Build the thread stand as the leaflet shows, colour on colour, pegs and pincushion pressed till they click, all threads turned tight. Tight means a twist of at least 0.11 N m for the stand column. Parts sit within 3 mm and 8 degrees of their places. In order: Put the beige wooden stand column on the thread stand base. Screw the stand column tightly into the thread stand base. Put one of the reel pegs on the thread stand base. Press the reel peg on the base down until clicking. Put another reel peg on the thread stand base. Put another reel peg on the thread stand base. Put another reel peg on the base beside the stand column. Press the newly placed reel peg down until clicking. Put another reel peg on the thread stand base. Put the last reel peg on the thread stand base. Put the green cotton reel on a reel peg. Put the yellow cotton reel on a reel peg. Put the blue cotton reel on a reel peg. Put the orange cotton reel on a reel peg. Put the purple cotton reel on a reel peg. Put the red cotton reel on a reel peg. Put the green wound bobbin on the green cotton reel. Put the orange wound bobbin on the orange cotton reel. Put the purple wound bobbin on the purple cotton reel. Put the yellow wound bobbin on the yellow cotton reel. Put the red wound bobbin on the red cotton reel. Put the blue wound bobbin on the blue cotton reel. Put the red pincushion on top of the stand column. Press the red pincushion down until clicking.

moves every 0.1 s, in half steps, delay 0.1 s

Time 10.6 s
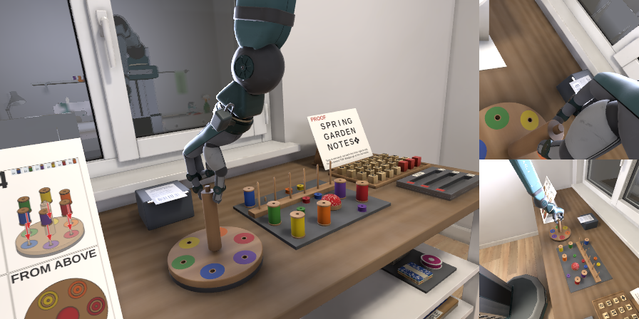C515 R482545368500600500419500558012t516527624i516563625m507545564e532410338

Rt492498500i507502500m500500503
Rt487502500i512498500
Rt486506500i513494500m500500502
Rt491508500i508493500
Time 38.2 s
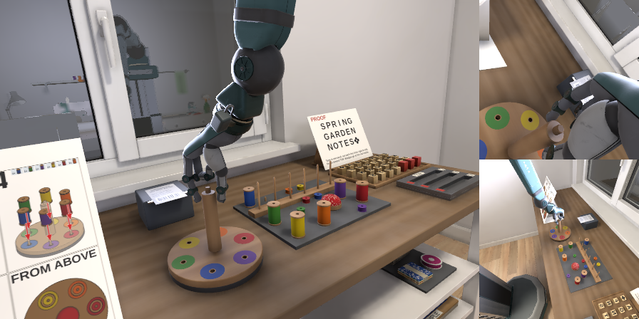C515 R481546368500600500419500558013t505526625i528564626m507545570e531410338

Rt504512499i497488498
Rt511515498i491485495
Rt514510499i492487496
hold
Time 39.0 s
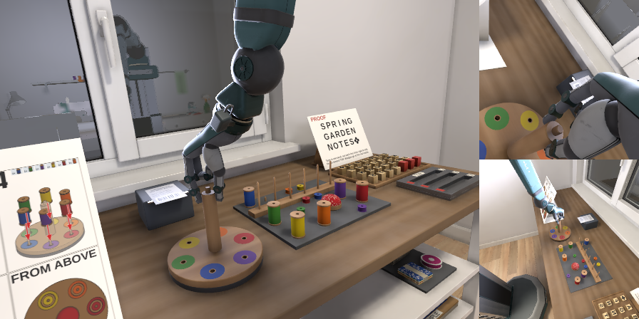C515 R481546369500600500419500558007t506530625i526559626m507545570e532410338

Ri494485494
Rt512517494
Ri497484494
Rt505501499i496501499
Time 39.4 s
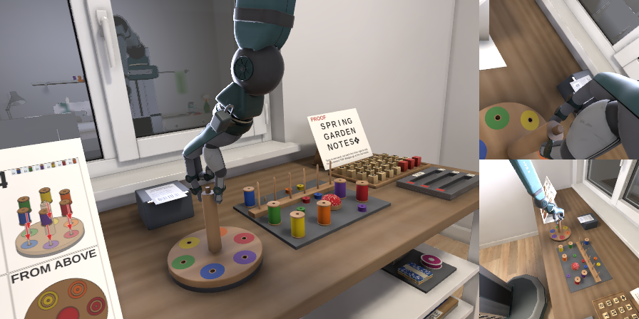C515 R481546369500600500419500558011t514527625i519562626m507545570e531410338

Rt504498500i497503500
Rt502496500i498505500
Rt499497500i501504500
Rt493499500i508502500
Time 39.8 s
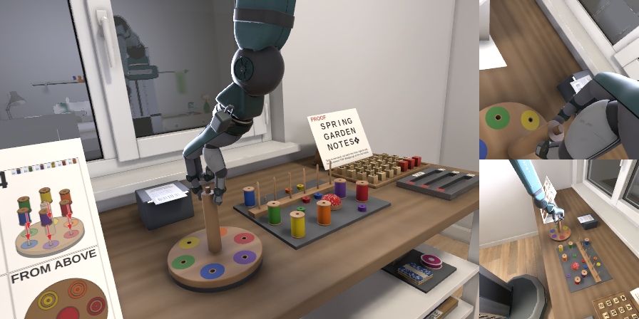C515 R481546368500600500419500558016t517524625i515566626m507545570e531410338

Rt486503500i513497500
Rt485507500i515493500
Rt490509500i509492500
Rt500511499i501490498
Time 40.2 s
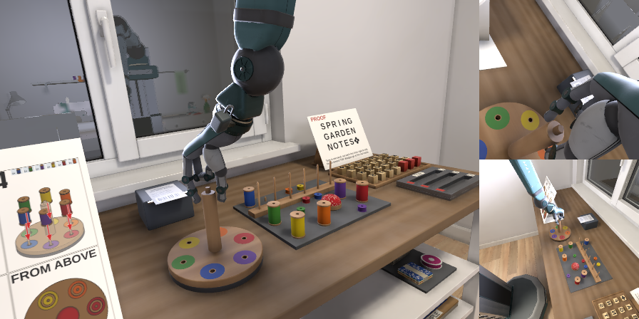C515 R481546368500600500419500558011t502527625i530563626m507545570e531410338

Rt509514498i493486496
Rt512515497i491484494
Rt514510499i493488496
Rt514510498i493488495
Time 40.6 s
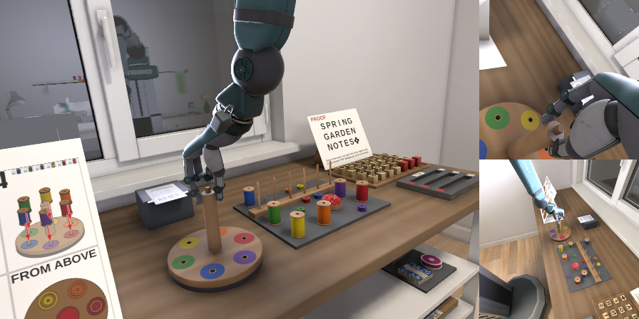C515 R481546368500600500419500558002t503534624i530557625m507545570e531410338

Ri492488495
Rt514512496i492487494
Rt514514496i492487494
Rt514515495
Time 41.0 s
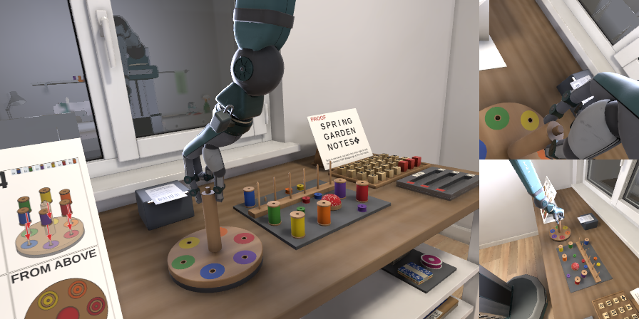C515 R481546369500600500419500558007t507530625i525559626m507545570e531410338

Rt513517494i495485493
Rt512518494i497484494
hold
Rt504500500i498502500
